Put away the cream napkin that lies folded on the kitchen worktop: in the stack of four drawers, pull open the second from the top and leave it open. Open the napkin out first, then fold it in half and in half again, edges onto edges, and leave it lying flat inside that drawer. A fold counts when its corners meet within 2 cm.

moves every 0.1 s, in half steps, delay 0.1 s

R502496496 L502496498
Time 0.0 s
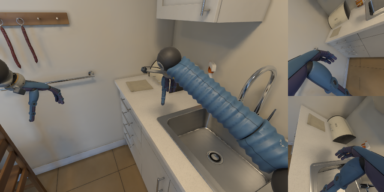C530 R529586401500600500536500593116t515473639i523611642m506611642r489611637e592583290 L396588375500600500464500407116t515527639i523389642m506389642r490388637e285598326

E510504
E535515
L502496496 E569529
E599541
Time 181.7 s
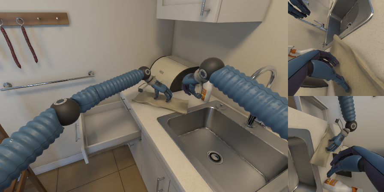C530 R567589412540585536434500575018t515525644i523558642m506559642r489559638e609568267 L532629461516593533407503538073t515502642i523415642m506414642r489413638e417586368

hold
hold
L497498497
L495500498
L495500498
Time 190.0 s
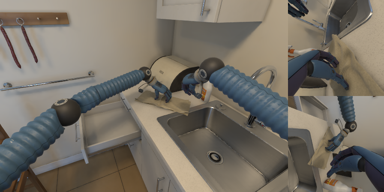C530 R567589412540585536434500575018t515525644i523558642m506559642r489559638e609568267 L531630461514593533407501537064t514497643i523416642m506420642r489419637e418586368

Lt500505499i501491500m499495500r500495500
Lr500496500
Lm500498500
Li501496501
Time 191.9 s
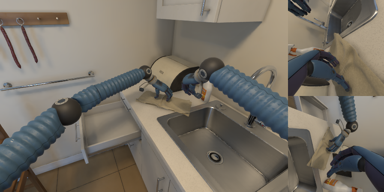C530 R567589412540585536434500575018t515525644i523558642m506559642r489559638e609568267 L533627463514593534406501534069t515500643i523415643m506416642r489417637e419585368

L513500525510480492500r500498500
L511502526510482492500t500504499m500499500r500497500
L508504518509486495500
L506504511505490496500
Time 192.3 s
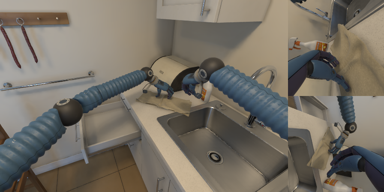C530 R567589412540585536434500575018t515525644i523558642m506559642r489559638e609568267 L536628469513590542402504521069t515501643i523416642m506417642r489416637e421586368

L501502502
hold
hold
hold
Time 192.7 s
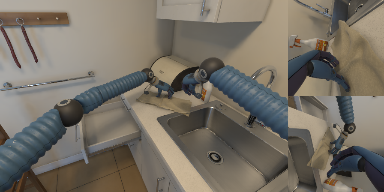C530 R567589412540585536434500575018t515525644i523558642m506559642r489559638e609568267 L536629471512589544402505518069t515501643i523416642m506416642r489416637e421586367

hold
hold
L495498498
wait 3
L497496497
L501502496
L503506497
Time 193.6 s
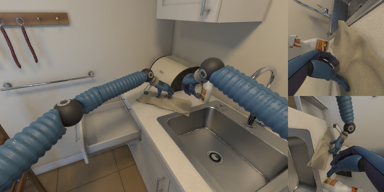C530 R567589412540585536434500575018t515525644i523558642m506559642r489559638e609568267 L536629471512589544402505518069t515501643i523416642m506416642r489416637e421586367

hold
L497500497
L495502498
hold
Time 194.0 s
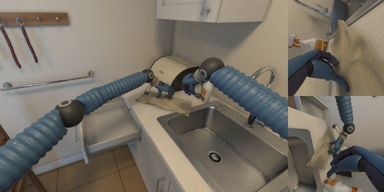C530 R567589412540585536434500575018t515525644i523558642m506559642r489559638e609568267 L537630471512589544402505518070t515501643i523417642m506416642r489416637e422587367

L497502497
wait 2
L495502498499500498500
Lt501499500i501499500
L497502497499500498500t502501500i501497500m500498500r500498500
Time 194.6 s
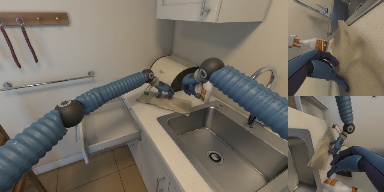C530 R567589412540585536434500575018t515525644i523558642m506559642r489559638e609568267 L537630471513589544402505518070t514501642i523417642m506416642r489416637e422587367

L499502498t502502500i501496500m500497500r500497500
L501502497i500497500m500498500r500498500
L503504497t502505499i500495500m500497500r500496500
L503502497t503503500r500498500
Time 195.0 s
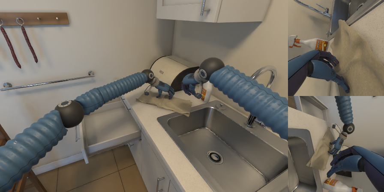C530 R567589412540585536434500575018t515525644i523558642m506559642r489559638e609568267 L538630470513589544402506518075t514504642i523414642m506414642r489413637e422588367

L501502497t503505499i500493500m500495500r500495500
L501502497t503503500m500497500r500498500
L501502496t503505501i500493500m500495500r500495500
L501502496t503507502i500494500
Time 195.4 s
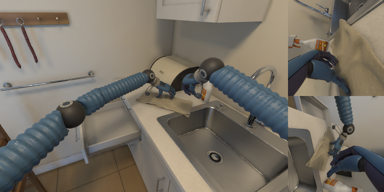C530 R567589412540585536434500575018t515525644i523558642m506559642r489559638e609568267 L539630470513589544402506518085t514509641i523408642m506410642r489409637e424588367

hold
Lt504502501i500501500
Li500504500
Lt502493502i500502500m500501500r500503500
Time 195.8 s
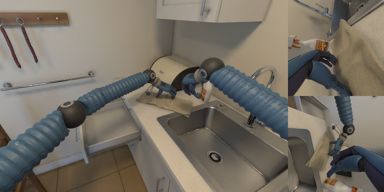C530 R567589412540585536434500575018t515525644i523558642m506559642r489559638e609568267 L540630470513589544402505518096t513516643i523403642m506407642r489406637e425588366

Lt502488503i500503501m500503500r500504500
Lt502495501i500501500m499500500r500499500
Lt503496501m500499500
L497504499499500498500t504497500
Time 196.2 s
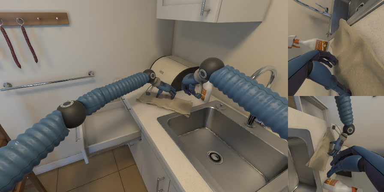C530 R566589412540585536434500575018t515525644i523558642m506559642r489559638e609568267 L539630470512589544402505518090t512512644i523406643m506408642r489408638e425587366

Lt505496500
L497498497t505494500
L495490498t505495500
L494482496t502495499i500504500m500504500r500504500
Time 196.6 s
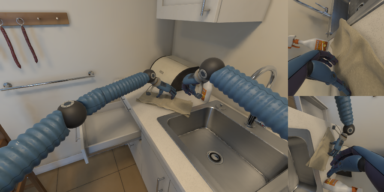C530 R567589412540585536434500575018t515525644i523558642m506559642r489559638e609568267 L540630470512589544402505518089t513511642i523407642m506407642r489406637e425587366

L495478491499504498500t500496499i500505500m500505500r500507500
L495480485497510499500i500505500m500505500r500505500
L492488477496516501500t499496501i500505500m500505500r500505500
L490496470494522502500t499496501i500505500m500505500r500504500
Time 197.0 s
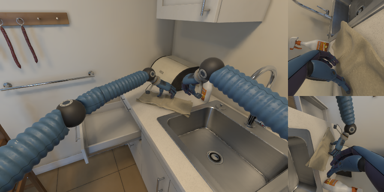C530 R567589412540585536434500575018t515525644i523558642m506559642r489559638e609568267 L539627469514589543402506521079t516505642i523411642m506411642r489411637e424586367

L488496466492526503500t500496501i500502500m500501500
L487496468492524503500t500491502i500504500m500502499
L490494470494522502500t500501500i500501500m500501500
L492500475495518504500t500497501i500504500m500503500
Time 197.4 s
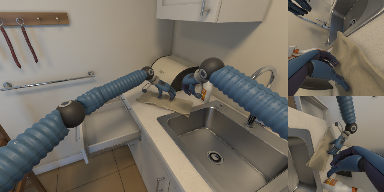C530 R567589412540585536434500575018t515525644i523558642m506559642r489559638e609568267 L538627463519591536407505537069t515500643i523416642m506415642r489415638e423588367

L494506483496512501500t500503499i500499500m500500501
L497508491
Lm500499500
hold
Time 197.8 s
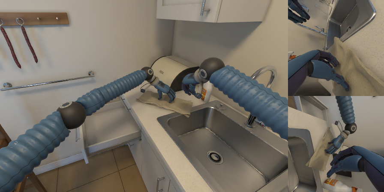C530 R567589412540585536434500575018t515525644i523558642m506559642r489559638e609568267 L538629459521592532411505546069t515500643i523417642m506416643r489415638e424589367

hold
hold
L497502497
L497510497
L497512497
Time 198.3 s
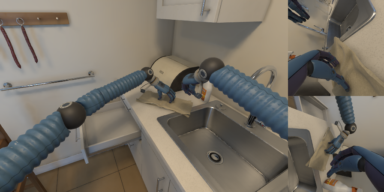C530 R567589412540585536434500575018t515525644i523558642m506559642r489559638e609568267 L538629459521592532411505545070t515501643i523416642m506416642r489415638e424589367

hold
hold
hold
Lt502500500
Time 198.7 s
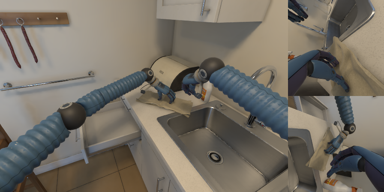C530 R567589412540585536434500575018t515525644i523558642m506559642r489559638e609568267 L538630459521592532411505545070t514501642i523416642m506416642r489415638e424590367

hold
Li501500500
hold
Lt502499500m500501500
Lt501499500r500504500
Lt501495501i500503500m500502499r500506500
Lt501491502i500506500m500503499r500506500
Lt501489502i499507499m500503499
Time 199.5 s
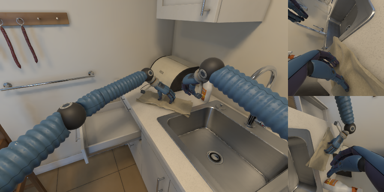C530 R567589412540585536434500575018t515525644i523558642m506559642r489559638e609568267 L538630459521592532411505545068t514500643i523417642m506418642r489420638e424590367

L497506497t502489502i500507499m500503500r500503500
Lt502489502i500506499m500504500r500504500
L497504497t503490502i500505500m500505500r500504500
Lt503490502i500504500m500505500r500504500
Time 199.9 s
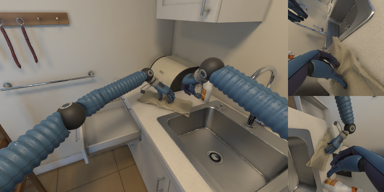C530 R567589412540585536434500575018t515525644i523558642m506559642r489559638e609568267 L537630459521592532411504545054t512493644i523425641m506422641r489424638e424590367

Lt503490502i500504500m500504500r500504500
Lt503490501i500504500m500503500r500504500
Lt503490501m500503500r500504500
Lt503491501i500503500m500504500r500504500
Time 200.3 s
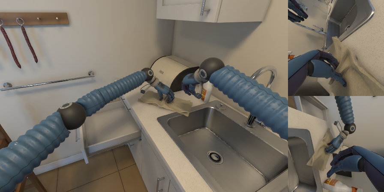C530 R567589412540585536434500575018t515525644i523558642m506559642r489559638e609568267 L537630459521592532411504545043t512487644i523430641m506427641r489429638e424590367

L499504496498500501500t503492501i500504500m500504500r500504500
Lt503495501i500503500m500503500r500504500
Lt503497500m500502500r500504500
Lr500503500
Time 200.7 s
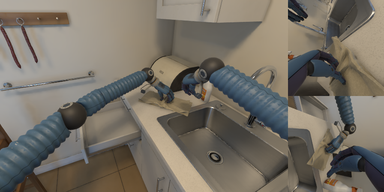C530 R567589412540585536434500575018t515525644i523558642m506559642r489559638e609568267 L538630459520593532411504545035t512483645i523434641m506432641r489435638e425590366

Lt503499501i500500501r500502500
Lt503500501i500499501m500500501r500499500
L501504496500500500500t503501500r500498500
L502506495t503504500i501495501m500497501r500493500
L504506492r500493500
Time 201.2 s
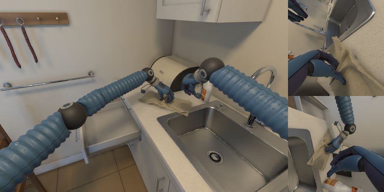C530 R567589412540585536434500575018t515525644i523558642m506559642r489559638e609568267 L538630459520593532411504545036t513484644i522435641m506432642r489435638e425590366

L504504492t503505500i501493501m500497500r500494500
Lt503503500i501494501m500499500r500498500
L502506495499500498500t503505500i501491501m500498500r500497500
L504506494t503503500r500499500
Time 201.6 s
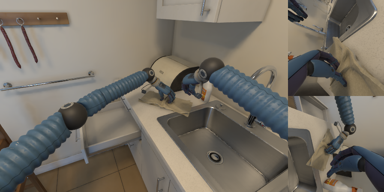C530 R567589412540585536434500575018t515525644i523558642m506559642r489559638e609568267 L539630459520593532411504545044t513489644i523431641m506429642r489428638e425590366

L504506492t504505500i500490501m500496500r500497500
L502506493m500498500r500499500
L502506495t504505500i500490501m500496500r500495500
L502506495t505508499i501489501m500493500r500493500
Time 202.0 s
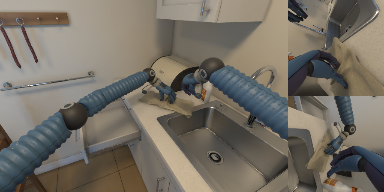C530 R567589412540585536434500575018t515525644i523558642m506559642r489559638e609568267 L540630458521592532411504545055t513495644i523423642m506426642r489426638e426590366

Lt505511498i501486500m500491500r500490500
Lt504511497i501486499m500492499r500492500
Lt503509498
Lm500498500
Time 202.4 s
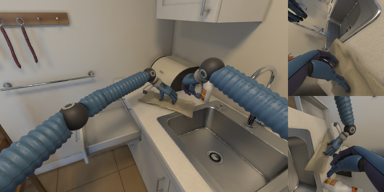C530 R567589412540585536434500575018t515525644i523558642m506559642r489559638e609568267 L541630458521592532411504545078t515505642i523408642m506416642r489415638e427590366

Lt501496501i499503500m500502500r500502500
Lt500487503i499508501m500505500r500504500
Lt500481504i499512500m500506499
Lt501482504i500511500
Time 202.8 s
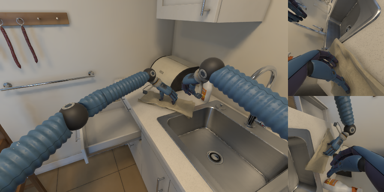C530 R567589412540585536434500575018t515525644i523558642m506559642r489559638e609568267 L541630458520592532411504545073t514502642i522410642m506418642r489417638e427590366

Lt502488503i500508500m500504500r500504500
Lt502492501i500504500m500505500r500506500
Lt503496500r500506500
Lm500503500r500505500
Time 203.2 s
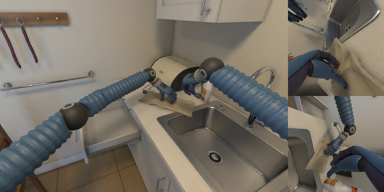C530 R567589412540585536434500575018t515525644i523558642m506559642r489559638e609568267 L541630458520592532411504545056t512493644i522420642m506424641r489423638e426590366

Lm500502501r500504500
Li501501501m500502501r500504500
R496498501t500497500i500503500m500502500r500503500 L497500497r500502500
R495502510501504504500m500503500 L497488497t502499501m500499500r500499500
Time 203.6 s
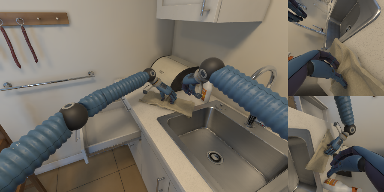C530 R567589412540585536434500575018t515525644i523558642m506559642r489559638e609568267 L541630458521592532411504545053t513492644i522421642m506427642r489428638e426590366

R495506523503510508500t500497500 L497476497t502502500i500502500m500497500r500496500
R494512538505518513500 L497464497i500502500m500496500r500495500
R493516547506524517500 L491460499i500502500m500498500
R491520554506526519500 L479466505
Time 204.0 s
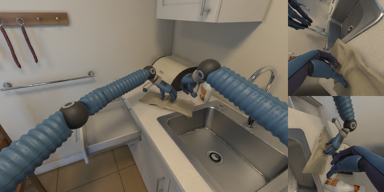C530 R566592418536587534441493581024t515522644i523561642m506562642r489562638e607570270 L541625458521592532411504545055t515493644i523423642m506424642r489424638e427588366

R490522556506526519500e470516542 L463478515
R490524558506528519500 L447490524502500499500
R492520558508528518500 L436496530
R492522558508528518500 L433494533502500499500
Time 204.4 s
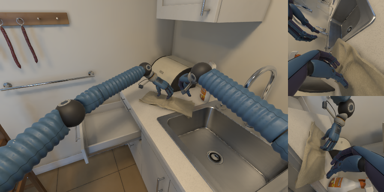C530 R564598431530590531461482590024t515522644i523561642m506562642r489562638e601572279 L533622462521592533411504545055t515493644i523424642m506424642r489423638e423587367

R492522558509528520500 L436496530502500499500e494500502
R492522556509528520500 L440498529502500499500e497500499
R492522556508528518500 L447502525e504504499
R492522556507528519500 L467514514502500499500e510512499
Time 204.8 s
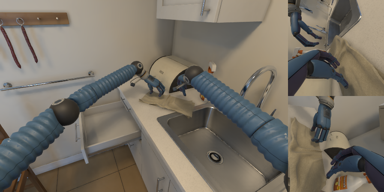C530 R563603443522593530483473595024t515522644i523561642m506562642r489562638e594576287 L520622470521592534411504546055t515493644i523424642m506424642r489423638e416586369

R492526558507526521500 L482524504
R492524558508526518500 L493526498
R493524553508526516500 L497522497
R494528544507522514500
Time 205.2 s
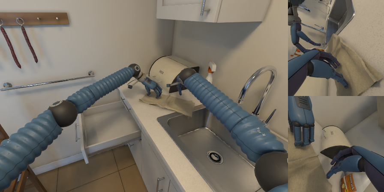C530 R561609456515594531506468595024t515522644i523561642m506562642r489562638e585581297 L517628472522591534411504545055t515493644i523424642m506424642r489423638e413589370

R495530535506516511500e454522539 L498500494
R496532527504508505500
R494532521501504504500
R497534516
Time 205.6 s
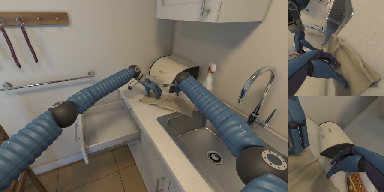C530 R560616464511594532518466592024t515522644i523561642m506562642r489562638e577584303 L517629471522591534411504546055t515493644i523424642m506424642r489423638e413590370

R496536514
R496534512
R499526509
R499512503
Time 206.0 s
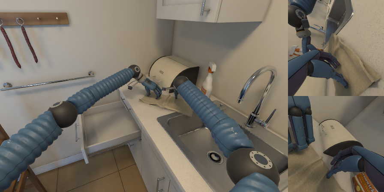C530 R560624467510594532519467592024t515522644i523561642m506562642r489562638e573589306 L517629472522591534411504546055t515493644i523424642m506424642r489423638e413590370

hold
hold
hold
hold
L499504496
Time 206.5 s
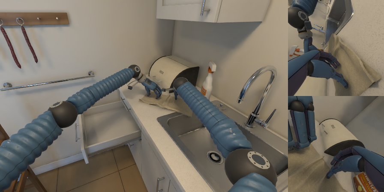C530 R560625467511594532519466592024t515522644i523561642m506562642r489562638e573590306 L517629471522591534411504546055t515493644i523424642m506424642r489423638e413590370

L499512496
L498510494
hold
hold
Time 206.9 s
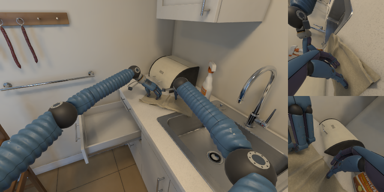C530 R560625467511594532519466592024t515522644i523561642m506562642r489562638e573590306 L517630471522591534411504546055t514494644i523424642m506424642r489423638e413591370

hold
L499504496
hold
Lt502499500
Li501499500
hold
R499504498
R501516497502502499500 L499506496i501499501
R501518497 Lt503499500
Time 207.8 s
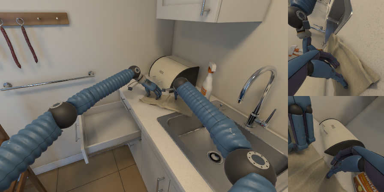C530 R560626467511594532519466592024t515522644i523561642m506562642r489562638e572590307 L517630471522591535411504545055t514494644i523424642m506424642r489423638e413591370

R501508497
R503504497 Li502499501
R507502496
R510502492
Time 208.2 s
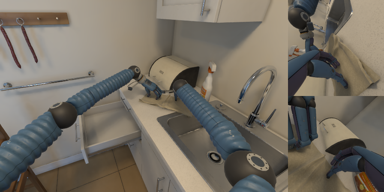C530 R560628467511594533519466592023t515523644i523561642m506562642r489562638e573592306 L517630471522591535411504545054t514493644i523424642m506424642r489423638e413591370

R514502491t500498500
R516500490t500497500
R518500490 L499506496
R518502490t499496500
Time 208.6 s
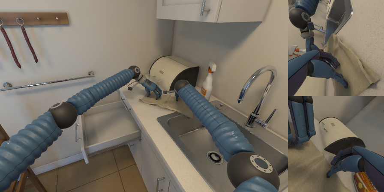C530 R562628466511594533519466592023t515523644i523561642m506562642r489562638e575592305 L517630471522591534411504545054t515493644i523424642m506424642r489423638e413591370

R515502488
R513502489 Lt502500500
R514502491 Li501498500
hold
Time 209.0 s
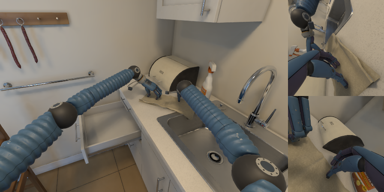C530 R565628465511594533519466592024t515522645i523561642m506562642r489562638e577592303 L517630471522591534411504545054t515493644i523424642m506424642r489423638e413591370

R505502496 Lt502501500
hold
hold
R505502496t498497499
R508502493
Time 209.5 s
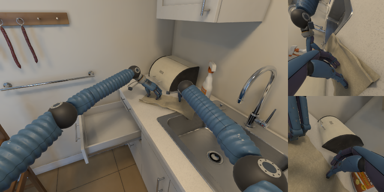C530 R566628464511594533519466592024t515522645i523561642m506562642r489562638e578592303 L517630471522591535411504545055t515494644i523424642m506424642r489423638e413591370

R512502492 Li500498501
R514502491
R514502491
R514502491t499496499
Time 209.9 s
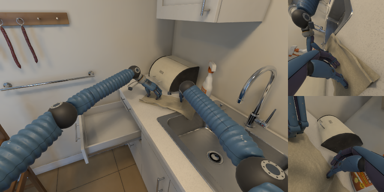C530 R569628463511594533519466592024t515522644i523561642m506562642r489562638e579593302 L517630471522591535411504546055t515494644i523424642m506424642r489423638e413591370

R512502492
R510502492
R508502493t498495499
hold
